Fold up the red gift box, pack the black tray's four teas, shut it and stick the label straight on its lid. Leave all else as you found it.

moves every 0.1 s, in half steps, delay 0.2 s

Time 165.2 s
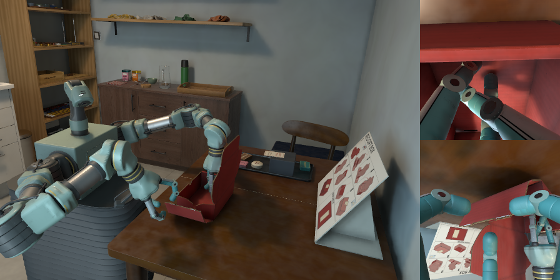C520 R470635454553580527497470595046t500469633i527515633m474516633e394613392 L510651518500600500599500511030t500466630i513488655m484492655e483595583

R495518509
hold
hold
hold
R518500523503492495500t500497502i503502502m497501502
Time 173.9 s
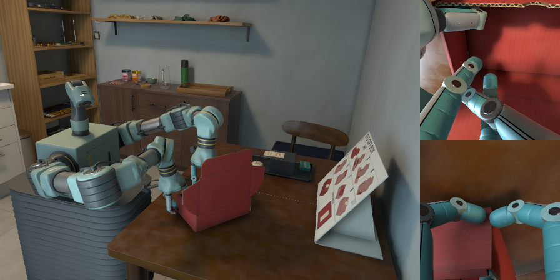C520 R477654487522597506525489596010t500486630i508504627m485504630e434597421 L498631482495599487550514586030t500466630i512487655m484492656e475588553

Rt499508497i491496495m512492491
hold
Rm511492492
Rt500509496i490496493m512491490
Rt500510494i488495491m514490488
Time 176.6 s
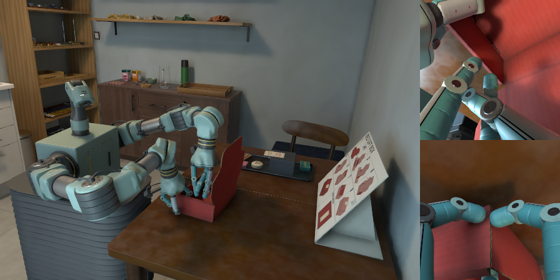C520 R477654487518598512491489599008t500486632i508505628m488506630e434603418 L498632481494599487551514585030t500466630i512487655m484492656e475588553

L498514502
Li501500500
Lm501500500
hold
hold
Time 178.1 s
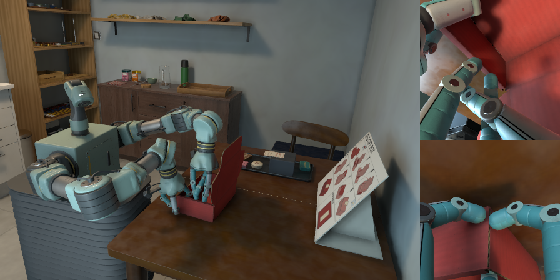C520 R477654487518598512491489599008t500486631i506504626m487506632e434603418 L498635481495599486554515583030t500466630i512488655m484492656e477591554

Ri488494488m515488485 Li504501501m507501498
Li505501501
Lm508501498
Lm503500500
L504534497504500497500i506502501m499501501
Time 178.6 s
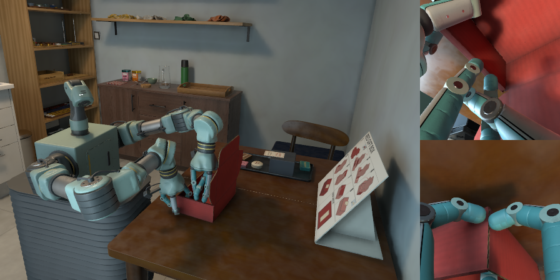C520 R477655487518598512491489599007t500486631i506504625m487505632e434604418 L498635481494599485554516583028t500466630i509488655m486492654e477591554

L504524497i507502501
Rt500509495i491495492m512490489 L504512497i508502501m496500501
R502496502t500503499i497498498m504496497 L504500497i509501502m496500501
Rt500499500i501500500m499500500 L502488498i509500502
Rt500498500i502501500m498501500 L500476500m496500501
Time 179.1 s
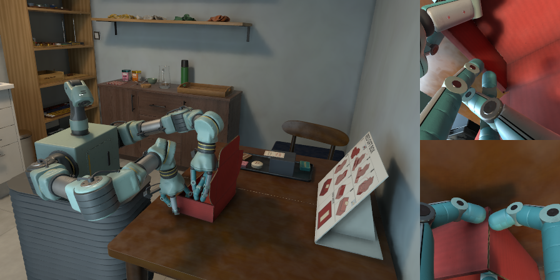C520 R477655487518598512491489599007t500486631i506504625m487505632e434603418 L498635481493599485554516583026t500466630i509488655m489493654e477591554

R502496500t500499500i501500500m500500499 L499466506m498499501
R506492497502510498500t500498500i501501500m499501500 L509454531i500499500
R511488494503520495500t500496500i503502501m497502500 L520452559i496499499m500499500
R515482493503520493500t500489502i511506504m491506500 L533460588502500500500i495499499
R514478498t500496501i508504505m496503500 L536470605
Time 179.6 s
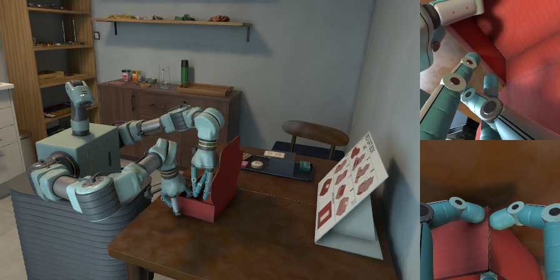C520 R478654487518597513492489599010t500484631i507505626m485506632e434603418 L499631482494599487554514583033t500466630i518488656m484492656e475588553

R510470500503506493500t500491501i513507505m493506500 L538482617504500497500
R508460501503502493500t500498499i507503503m499502500 L535488624506500497500
R508438497505502491500t500490501i512506503m492506501 L534494626508500497500
R509416492507504493500t500490505i513507508m489507507 L534496628508500497500
R513408480504512501500t500489507 L534498628508500497500
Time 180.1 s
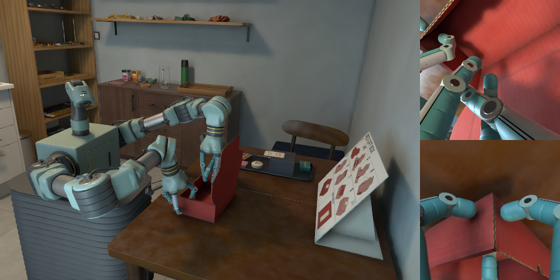C520 R480650486523596513500487599033t500474633i519512631m478512632e432601418 L506626501495599488554512583031t500466630i513488655m484492655e478584569

R517408471500520514500i507504506 L533496620e502502585
R518416462496528525500t500496503 L523498589506500499500e502506559
R520420460493530532500t500499501 Le502506526
R519424458492530534500t500497501 L503500520
R519428458494528534500t500500499
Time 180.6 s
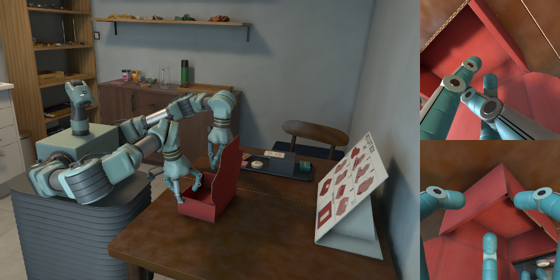C520 R483634482521597513509485598059t500462639i532519639m467519639e429590419 L513625524497600492554508584031t500466630i513488655m484492655e479583587

R513446469496522523500t500501499
Rt500501500
hold
hold
R498496500498500500500
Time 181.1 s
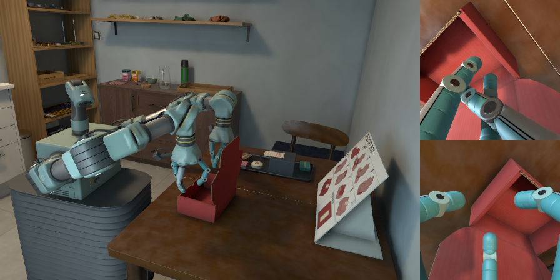C520 R486623475504600507527492596059t500462639i533519640m467519639e430578428 L514626527497600494554507584031t500466630i513488655m484492655e479583588

hold
hold
hold
hold
R496498499
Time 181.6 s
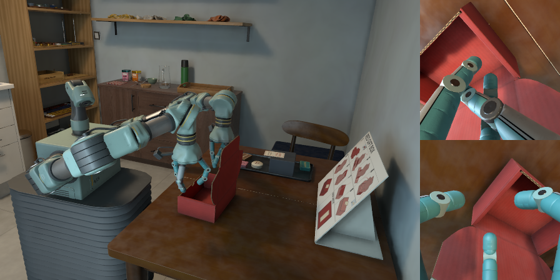C520 R486622474503600506529493595060t500462640i533519640m467519639e430578428 L514626527497600494554507584031t500466630i513488655m484492655e479583588

L498498498
hold
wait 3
Lt500505505i503499501m497498501
Lt500530519i517491502m483490502
Lt500562526i537482499m464479499
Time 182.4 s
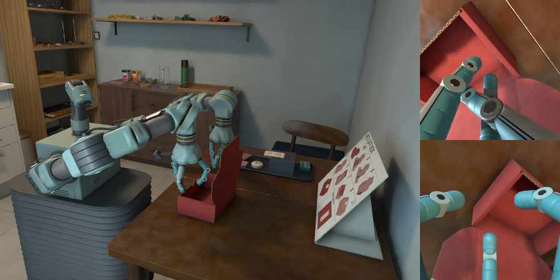C520 R486622474503600506529493596060t500462640i533519640m467519639e430578428 L514626526497600494554507584031t500466630i513488655m484492655e479583588

Lt500590519i547477494m452472493
Lt500587501i543479490m464478492
Lt500556493i529485490m473484490
Lt500528491
Lt500512495
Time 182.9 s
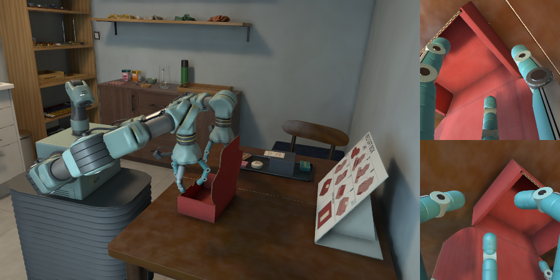C520 R486622474503600506529493596060t500462640i533519640m467519639e430578428 L514626526497600494554507584106t500552656i556467653m442467653e479583588

hold
Rt500498501i502501501m498501501
Rt500488506i511506506m489506506
Rt500472508i520512508m477513509
Rt500464506i529517507m469518507
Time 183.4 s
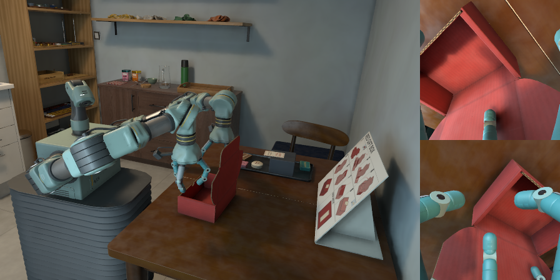C520 R486622474503600506529493596060t500461640i533519640m467519640e430578428 L514626526497600494554507584142t500582647i571459647m429459647e479583588

Rt500469501i526515502m472517501
Ri519511499
Rt500492499i511506498m492505498
hold
Rt500499500
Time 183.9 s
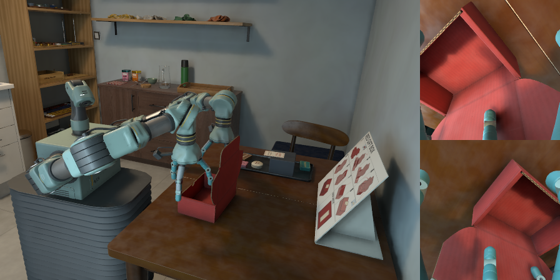C520 R486622474503600506529493596135t500422648i563537648m434538648e430578428 L514626526497600494554507584142t500582647i571459646m429459647e479583588

hold
R483498493500492498500t500506500i495498500m505497500 L495496509500508500500t500491500i493505500m507504500
R457496477497478496500t500505500 L490494522500522498500t500488500i490506500m511506500
R430496461497466492500t500504500i496498500 L484494535500536498500t500489500i490506500
R415494452494458491500t500503500i496498500m504498500 L481492542500546498500t500491500i491505500m509505500
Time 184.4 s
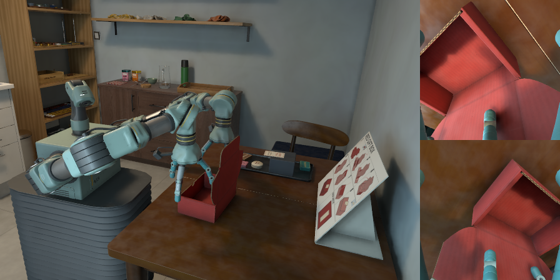C520 R486622474503600506528493596142t500419647i570541647m430541647e429578428 L514626527497600494555507583142t500580647i569460647m430460647e479583588

R410494449494456491500i496497500m504497500 L479492544500550498500t500494500i490506500m510506500
R410494449492454491500t500503500m504497500 L479492544500550498500t500495500i490506500m510506500
R410494449492454491500t500503500i497498500m504497500 L480494546500550498500t500495500i490506500m510505500
R412494450492454491500i496498500m504498500 L480494546500550498500t500493500i490506500m510506500
R417494451494454491500t500503500m504498500 L480492546500550498500t500492500i490506500m510506500
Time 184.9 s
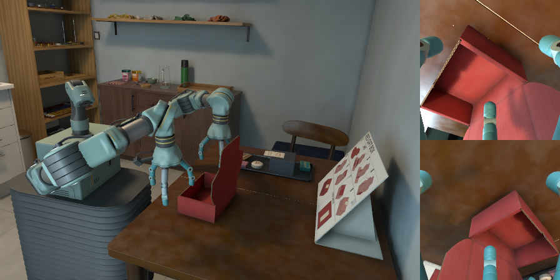C520 R471622465508600504502496600130t500425647i563536647m438536647e418580415 L511625534497600495576506565109t500565647i553469647m447470647e477581596

R425496452494454491500t500503500i496498500m504498500 L480492546500550498500t500492500i490506500m510506500
R433496453494454491500t500504500i496498500m504498500 L480494546500550498500t500492500i496502500m504502500
R440496456492456491500t500503499i496498500m504498500 L480494546502550500500t500492500i496502500m504502500
R448494456492456491500t500503499i496498500m504498500 L480494546502550498500t500491500i497502500
R454494459492454491500t500503500i496498500m504497500 L480492546502550498500t500491500m503502500
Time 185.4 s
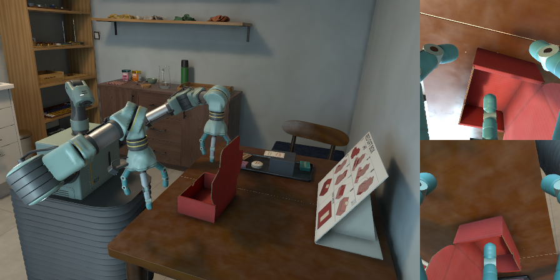C520 R456621455514599503471501596118t500431647i558534647m444533647e404585403 L507624543497600495593505536082t500554647i540477647m460477647e475580605

R459494460494454491500t500504500i496497500m504497500 L482492548500548498500t500498499i494503499m506504499
R465494461494454489500t500504500i496497500m504497500 L482492548500548498500t500497500i499500500m501501500
R467494461494454489500t500504500i496497500m504498500e451530474 L481494546500550498500t500498500
R469496461492454489500t500504500i496498500m504498500e450524478 L480494546500550498500
R471496460492454491500t500504500i496498500m504498500e448520481 L480494546500550498500
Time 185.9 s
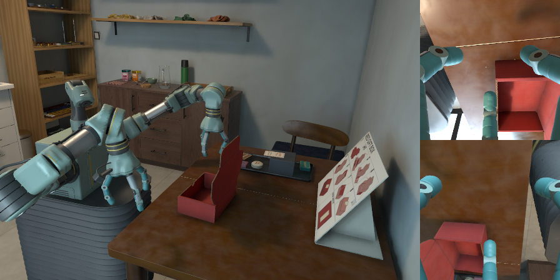C520 R447620447519598504444508582106t500436647i552530647m449529647e394591397 L504623552497600497600503503069t500546647i535479646m465480646e471579613

R471494462492454491500t500504500i496498500m504498500e448518483 L480492546500550498500
R476494470495462493500t500504500i496498500m504498500e457518485 L480492546502550498500
R484496480t500504500i496497500m504498500 L480492546502550498500
R492498491497488496500t500504500i496497500m504497500 L480494546502550500500
Rt500504500i496497500m504497500 L482494548500548500500
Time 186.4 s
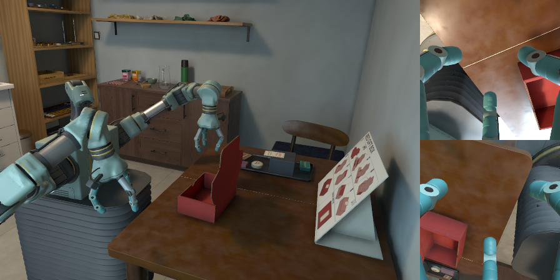C520 R442620440524597506422515561094t500442647i547527647m454526647e383596393 L500622561497600498595502469069t500543647i537479647m463479647e467578621

Rt500504500i496498500m504497500 L482494548500550500500
R498496502500500500500t500504500i496498500m504498500 L482494548500550498500
Rt500505500i496498500m505498500 L480492546500550498500
Rt500505500i496498500m505498500 L480492546500550498500
R498498500t500505500i496498500m504498500 L480492546500550498500
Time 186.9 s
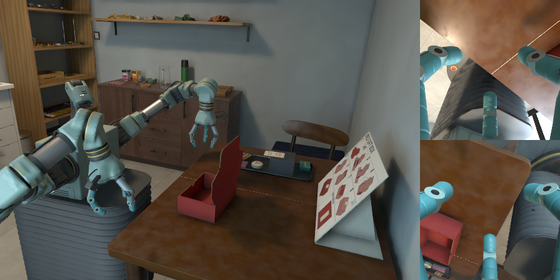C520 R441620438525597507419517556082t500447647i542524647m459523647e382596392 L497621569497600499582501442069t500543647i537479647m463479647e462578629

Rt500505500i496498500m504497500 L480494546500550498500
Rt500505500i495497500m504497500 L480494546502550498500
Rt500505500m504497500 L480494546502548498500
Rt500505500i495497500m505498500 L484494537502540498500
Rt500505500i495497500m505498500 L488494524500526498500
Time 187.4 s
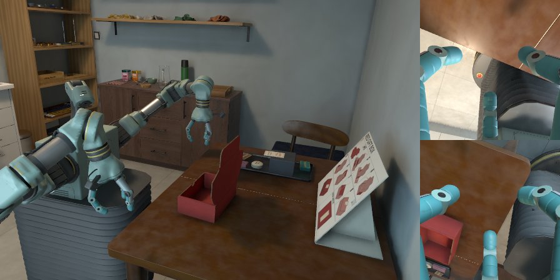C520 R441620438525597507419517557069t500455647i536521647m465520647e381596392 L494620578499600499557500418069t500543647i537479647m463479647e457578636

Rt500505500i495497500m505498500 L494496513
Rt500505500i495497500m504497500
Rt500505500i495497500m504497500
Rt500505500i495497500m504497500 L498498500
Rt500505500i495497500m504497500
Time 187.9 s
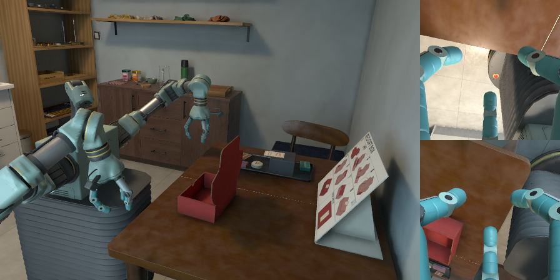C520 R441620438525597507419517557053t500463647i529517647m472516647e381597392 L492620583500600500539500408069t500543647i537479647m463479647e453579640

Rt500505500i495497500m505498500
Rt500505500i495497500m505498500
R498496502t500505500i495497500m505498500
Rt500505500i495497500m504497500
Rt500505500i495497500m504497500
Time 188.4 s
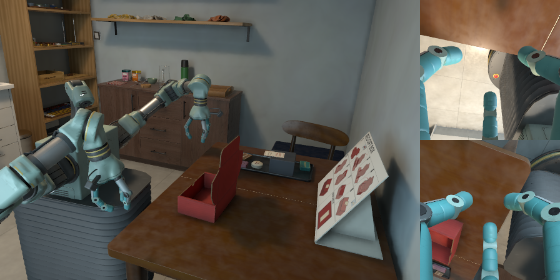C520 R441620438525597507419517557039t500470647i523513647m478513647e382597392 L492620583500600500539500408069t500543647i537479647m463479647e453579640

R498496500t500505500i495497500m504497500
Rt500505500i495497500m505497500
Rt500505500i495497500m505497500
Rt500505500i495497500m505497500
Rt500505500i495497500m505497500
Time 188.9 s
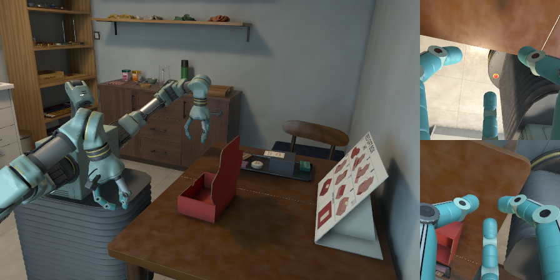C520 R441619438525597507419517557024t500477647i516509647m484509647e382596392 L492620583500600500539500408069t500543647i537479647m463479647e453579640

R498496500t500505500m505497500 L498496500
R498488500t500505500e500490500 L498488500e502488498
R498474500t500505500e500476500 L498474500e502474498
R498456502t500505500e502458500 L498456500e502458498
R498440502t500503498i495497497m504498497e502444502 L498440502e501446496
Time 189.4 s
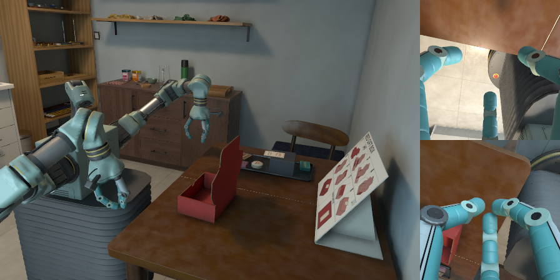C520 R441619438525597507419517557008t500485647i509505647m491505647e382596392 L492619583500600500539500408069t500543647i537479647m463479647e453578640

R498432502t500505497i491495495m508495495e505438503 L498432502e501440494
R498434500t500501500i500500499m499501500e502440502 L498434502e501440496
R498438500i502501501e504442501 L498438500e503442495
R498440500e502444500 L498442500e504442497
R498438500e502440500 L498438500e503440495
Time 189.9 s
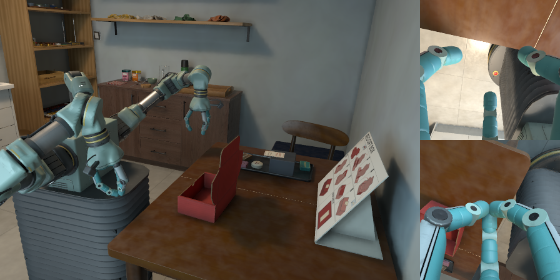C520 R441609438525597507419517557000t500490645i506503646m493503645e381586393 L491609583500600500539500408069t500543647i537479647m463479647e453569640

R498440500e502442500 L498440500e504440497
R498438500e502442500 L498438500e504440497
R498438500e502442500 L498438500e504440497
R498438500e502442500 L498438502e504440497
R498440502e504444499 L498442502e504442497
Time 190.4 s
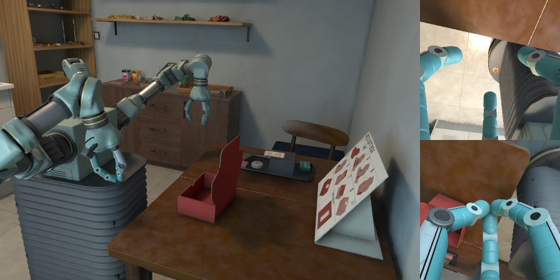C520 R441598438525597507419517557003t500491646i508504647m492505646e381574393 L491598583500600500539500408069t500543647i537479647m463479647e453557639

R498450502e502450498 L498450502e504448499
R498466502e502464498 L498466500e506462501
hold
R498492500
hold
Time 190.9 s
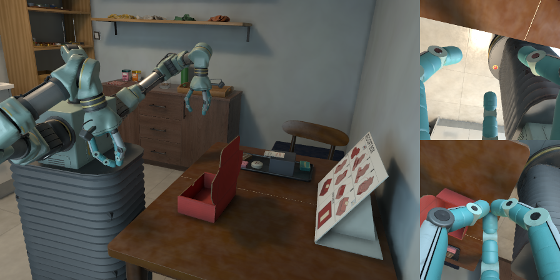C520 R441587438525597507419517557003t500491646i508504647m492505646e381564392 L492587583500600500539500408069t500543647i537479647m463479647e453546640

hold
R496534501 L529524515
R496574501 L560554528
R498610500 L588582540
R500622502 L599592544
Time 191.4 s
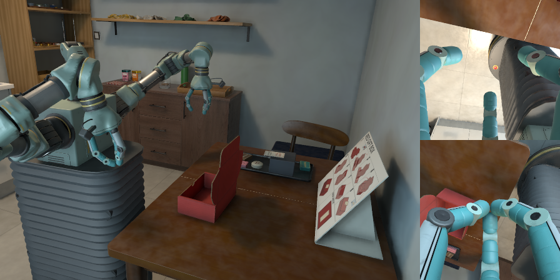C520 R441588438525597507419517557003t500491646i508504647m492505646e381563392 L493588584500600500539500408069t500543647i537479647m463479647e454545640

R500624502 L601592546
R496624501 L601592546
R496624501 L601592546
R496618501 L601592546
R496586501 L601594546
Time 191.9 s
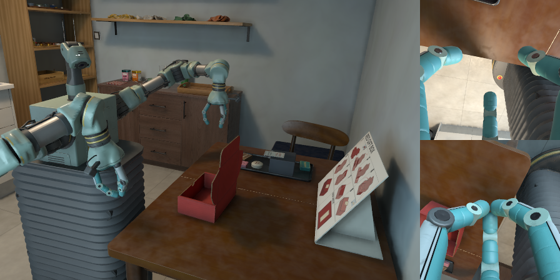C520 R441613438525597507419517557003t500491646i508504647m492505646e378576389 L513606592499600500539500408069t500543647i537478647m463479647e460554639

R496548501 L601594546
L601594546
L601592546
L601592546
L595588543
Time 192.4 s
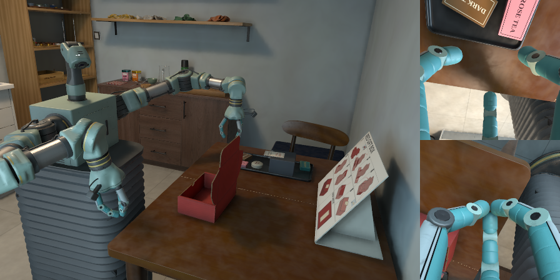C520 R441626438525597507419517557003t500491646i508504647m492505646e375584388 L533625601499600500539500408069t500543647i537478647m463479647e469564633

L568564531502502498500
hold
hold
hold
L498496500
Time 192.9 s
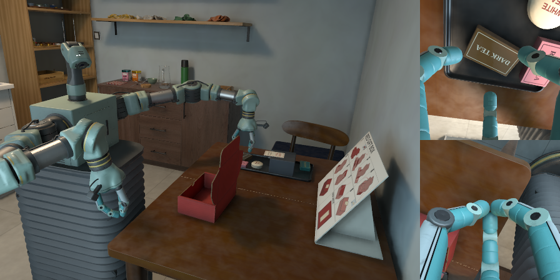C520 R441627438525597507419517557003t500491646i508504647m492505646e375584388 L548639607499600500538500408069t500543647i537478647m463479647e479575621

hold
hold
hold
hold
L498518502t500501500i501500500m499499500
L499538504500498500500
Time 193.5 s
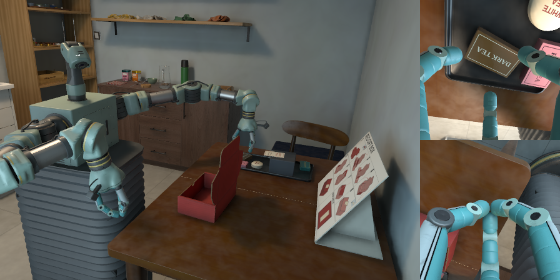C520 R441626438525597507419517557003t500491646i508504647m492505646e375584388 L549639607500600500538500407069t500543647i537478647m463479647e479575620

L501554504
L501554504
L498546502
L496538501
L496524501
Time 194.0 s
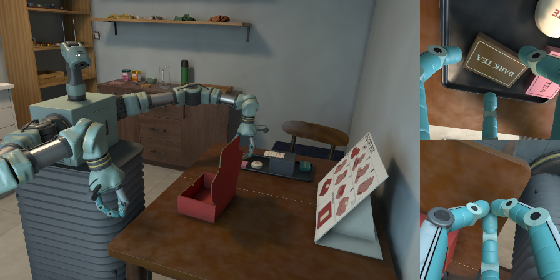C520 R441626438525597507419517557003t500491646i508504647m492505646e375584388 L549646608500600500539500408071t500544647i537479647m462478647e480579620

hold
hold
hold
L498498500t500495500i496502500m504502500
Lm505503500
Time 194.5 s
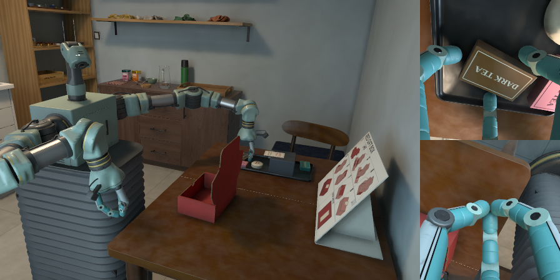C520 R441626438525597507419517557003t500491646i508504647m492505646e375584388 L549651608500600500539500408071t500544647i537479647m462478647e480582620

Lt500495500i495503500
Lt500494500i495503500m505503500
Lt500494500i495503500m505503500
Lt500494500i495503500m505503500
Lt500497500i495503500m501501500
Lt500496499i496502499m504503499
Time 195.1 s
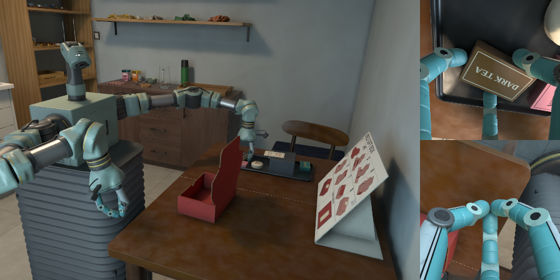C520 R441626438525597507419517557003t500491646i508504647m492505646e375584388 L549651608500600500539500408056t500536647i531482647m468482647e480582620

Lt500493498i492505497m509505497
Lt500490497i489506496m513508496
hold
Lt500491497
L496492501
L496468501m511508496
L496436499
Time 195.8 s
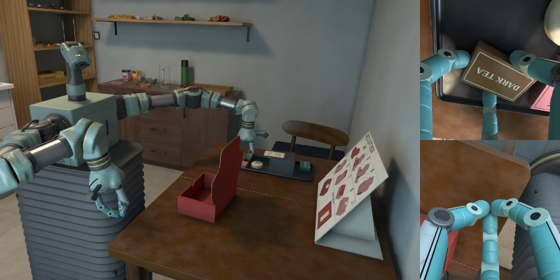C520 R441626438525597507419517557003t500491646i508504647m492505646e375584388 L549651608500600500539500408051t500533647i528484646m470482647e480582620

L495400495500496500500
R498498500 L489378486500490500500
L480390469500476500500
L471418452500464500500
L463454439500456500500
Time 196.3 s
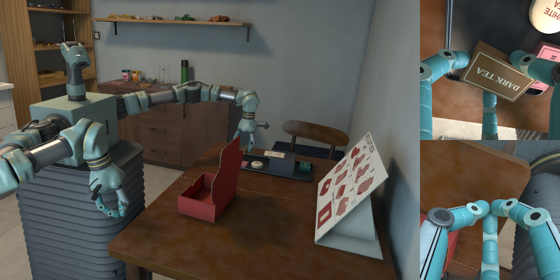C520 R441626438525597507419517557003t500491646i508504647m492505646e375584388 L549637607500600500541500409051t500533646i528484646m470482647e479575620

L460478434500452500500
L460490432500450500500
L460494432500448500500
L460496432498448500500
L460496432498448500500
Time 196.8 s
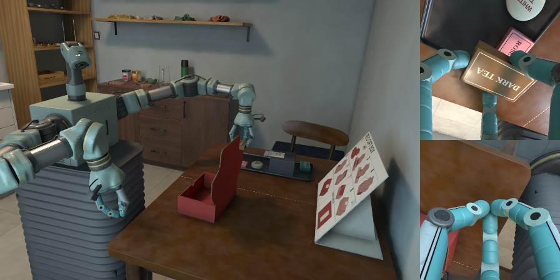C520 R441626438525597507419517557003t500491646i508504647m492505646e375584388 L542629595500600501566500425051t500533646i528484646m470482647e477568622

L460496432498448500500
L460498432500448500500
L460498432500448500500m510509496
L460498432500448500500
L460496432498450500500
